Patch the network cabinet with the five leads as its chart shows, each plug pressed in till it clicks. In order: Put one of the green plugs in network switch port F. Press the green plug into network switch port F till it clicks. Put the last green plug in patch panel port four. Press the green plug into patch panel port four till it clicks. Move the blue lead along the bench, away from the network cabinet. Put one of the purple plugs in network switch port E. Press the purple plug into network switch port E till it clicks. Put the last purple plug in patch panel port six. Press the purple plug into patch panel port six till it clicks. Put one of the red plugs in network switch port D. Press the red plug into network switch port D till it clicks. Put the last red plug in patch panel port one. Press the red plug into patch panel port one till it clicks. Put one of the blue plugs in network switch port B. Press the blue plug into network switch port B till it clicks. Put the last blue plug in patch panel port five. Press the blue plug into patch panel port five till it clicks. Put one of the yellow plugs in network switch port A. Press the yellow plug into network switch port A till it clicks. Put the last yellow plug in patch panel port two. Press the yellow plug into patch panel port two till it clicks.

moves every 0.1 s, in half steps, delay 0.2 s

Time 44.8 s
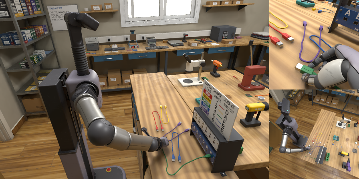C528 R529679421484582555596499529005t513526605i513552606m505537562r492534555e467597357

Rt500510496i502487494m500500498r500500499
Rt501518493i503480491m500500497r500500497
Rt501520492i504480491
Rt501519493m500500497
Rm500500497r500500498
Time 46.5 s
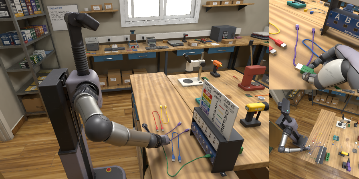C528 R531673419491582557599500516003t513528604i513549605m506538552r492535547e466590357

R542458476498564501500r500501500e508456516
R546456474498566501500
R548452474498566501500
R552448474497564499500
R555444475497564499500
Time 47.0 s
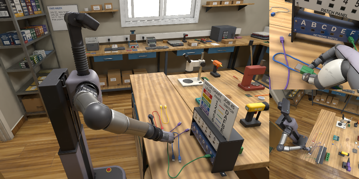C528 R540663414516582555596500471004t513527604i513549605m506538552r492536547e467580360

R554444474496564501500
R552442474496566501500
R549444476498566501500
R546446479498566501500
R544450481499564503500e536468563
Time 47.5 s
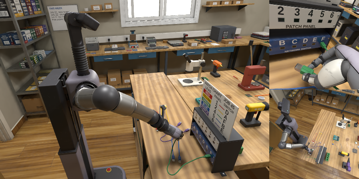C528 R553652407539583540572500430004t513527604i513549605m506538552r492536547e474568370

R545452483499564503500
R542460487500558500500
R541470489500552500500
R538486494500542500500
R535498498500530500500t502510497
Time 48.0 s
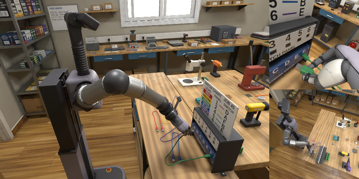C528 R563642402552584518532500405004t513527604i513549605m506538552r492536547e482561384

R526504501500518500500
hold
hold
hold
hold
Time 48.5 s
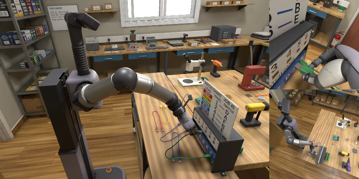C528 R570641400554584506511500401004t513527604i513549605m506538552r492536547e488563391

hold
R505498502498500501500
R511498502499500503500
R517498500
R517498500500498504500
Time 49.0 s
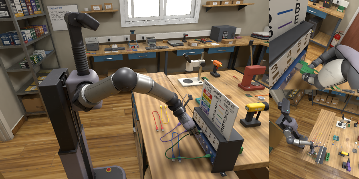C528 R570641400554584506511500401004t513527604i513549605m506538552r492536547e489563392

R515498501
R512496504
R510498505498500501500
R510496505
R510498505
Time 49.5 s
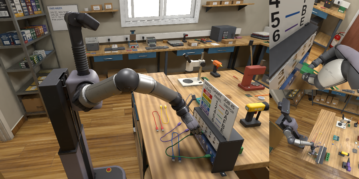C528 R574641400552585506512500401004t513527604i513549605m506538552r492536547e490565393

R511498507
R513498506
R514498508t502511497i502489497
R514498508t502513496i502487496
Rt504514495i503485494
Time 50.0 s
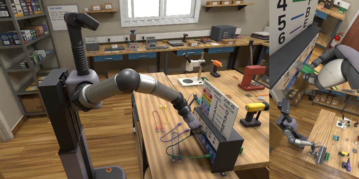C528 R575641400552585505512499401004t512528604i513549606m506538552r492536547e492566395

Rt505516495i503482493
Rt505517494i503480492
Rt505518493i504480491
hold
Ri500478490
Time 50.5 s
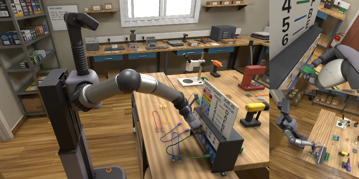C528 R577640401552585505512499401002t511529604i514550606m506538552r492536547e492566395

Rt505517493i503480491
R501500504t504510497i502487496
R499500503t501502500i500498500
R496500501t500499500i499501500
Rt500497500i500502499
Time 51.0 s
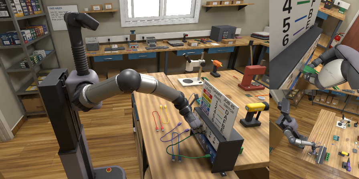C528 R577640401552585505512499401002t511529603i513550606m506538552r492536547e492566395

R494500500t500496500i500503499
R489500500501500497500t501494500i500506499m500500501r500499501
R482500498502500495500t501496501m500497503r500499504
R478500498502500493500i500502500m500499504r500498505
R477500496502500493500m500500505r500498506
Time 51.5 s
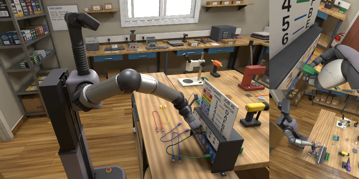C528 R576641401552585506512499401009t511525604i513555605m506538552r492536547e492566395

R478500498502502493500t501499500m500500505r500499504
R480500499502502493500m500500502r500500503
Rm500500502r500500502
Rm500500502
R498498501
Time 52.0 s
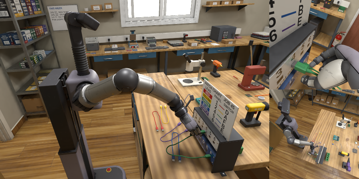C528 R572641400556582506511500401012t512522604i513557605m506536559r492534554e489564392

Rm500500502
Rm500500502
Rt500502500i500497500
Rt500505500i500495500
Ri500495500
Rt500504500i500494500
Rt500504500i500494500
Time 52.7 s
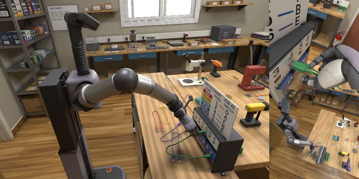C528 R572641400557582506511500401010t513523604i513555606m506536562r492534555e489564392

Rt500504500i501494500
Rt500504500i501494500
Rt500504500i501494499
Rt500505500i500498499
R501498504t500506498i501492497
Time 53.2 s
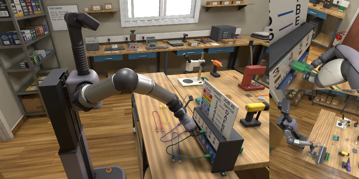C528 R572641400557582506511500401000t513530605i513547606m506536562r492534555e489564392

R505498507t501512496i502486495m500500498r500500498
R509498507t502517493i504479492m500500497
R512498508r500500497
R514498510i504480491m500500497
R517498511t503517493i504479491m500500497r500500498
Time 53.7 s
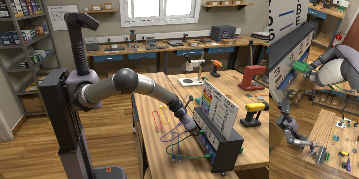C528 R572641400557582506511500401000t512532604i514546606m506536560r492534554e490564392

R519500512r500500498
R521500511m500500497r500500498
R524500513
R526500514m500500497r500500498
R527500516
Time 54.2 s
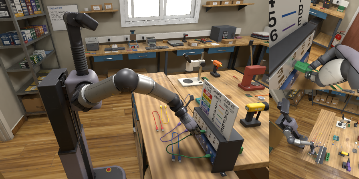C528 R573641400557582506510500401000t510533604i513546606m506536556r492534551e491565393

R529502515
R525500514t504515494m500501499r500501498
hold
hold
hold
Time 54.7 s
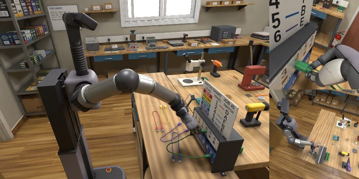C528 R574641401557582506510500400000t510534603i513546606m506537553r492534549e492566395

R511500507m500501500r500501499
R501500502t504511496i503484493m500500501r500501501
R498500501t503501499i501496497m500500505r500499504
R498498501t502492500i499507499m500499507r500498507
R498496501t502491501i499509499r500500506
R496492500t501490501i499509500m499501503r500500505
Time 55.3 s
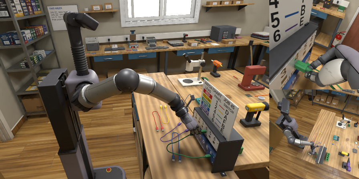C528 R574641401557582506511500401000t511533604i514546606m506537554r492535548e491565394

R487478499500502500500t500495501i499507500m500500502
R477464502500506500500i500502500m500500502
R463456516500518500500i500499500
R450458533500530500500t500501500
R439480548498546501500m500500501
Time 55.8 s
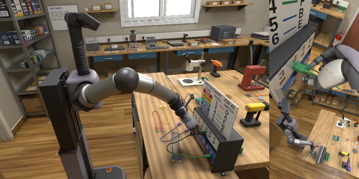C528 R572639401557582506510500400011t512523605i513556605m506537561r492534556e489563392

R433504557498558501500
R433534555498566501500
R435556550500570500500
R441574537500572500500
R444586527500572500500
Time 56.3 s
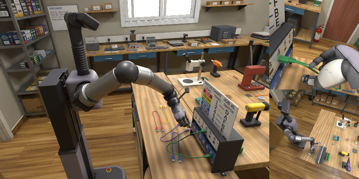C528 R560636409556582487478500403009t512524605i513555605m506537562r492534556e491560402

R449594519500572500500
R452596515500572500500
R456596514500572500500
R459592511500570500500
R466584500500566500500
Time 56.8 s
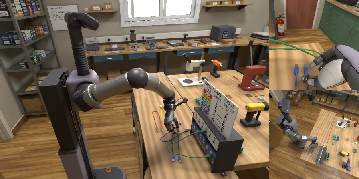C528 R549654413542582460431500427009t512524605i513555605m506537562r492534556e501574414

R475574484500560500500
R488556462500546500500
R500536442500530500500
R507518438
R508506446
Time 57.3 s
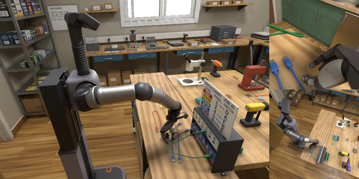C528 R542671412519582446406500466009t512524605i513555605m506537562r492534556e506592416

R505500466
hold
hold
R498498501500500500500
R498498501
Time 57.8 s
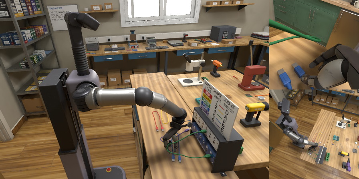C528 R543674402516582445404500472009t512524605i513555605m506537562r492534556e506595412

hold
R499502496500498500500
R501510485500494500500
R500518477500490500500
R500524477
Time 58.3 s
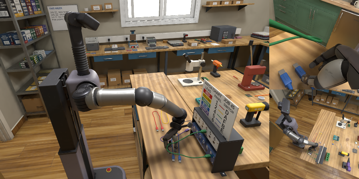C528 R543674401516582445404499471009t512524605i513555605m506537562r492534556e506595411

R498524484500494500500
R497524492
R497518499
hold
hold
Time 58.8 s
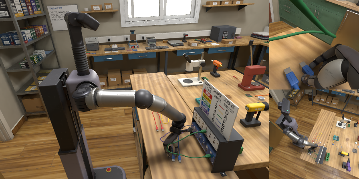C528 R544679397518582446406499467009t513524605i513555605m506537562r492534556e506597410

hold
Rt499503500i500497500
Rt499504500i500496500
Rt499505500
Rt499505500i501495500
Rt499504499i501496499
